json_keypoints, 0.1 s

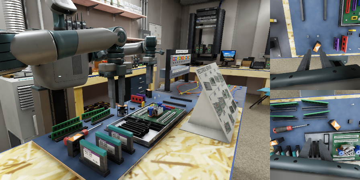R 548 -41 111, 1 1 -100, 14 99 1, 32. L 404 405 116, 0 0 -100, 16 -99 0, 32. Camera 993 -475 325, -61 75 -24, 78 63 0
{"right": {"points": [546.7, -41.8, 230.9, 544.3, -66.6, 110.8, 551.7, -15.5, 111.1]}, "left": {"points": [404.4, 405.7, 235.9, 408.4, 379.7, 116.0, 399.9, 430.9, 115.9]}}

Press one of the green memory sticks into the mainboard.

{"right": {"points": [512.1, -99.9, 230.8, 521.5, -124.0, 110.9, 502.4, -76.0, 110.8]}, "left": {"points": [404.3, 405.1, 236.4, 408.3, 379.3, 116.4, 399.9, 430.6, 116.4]}}
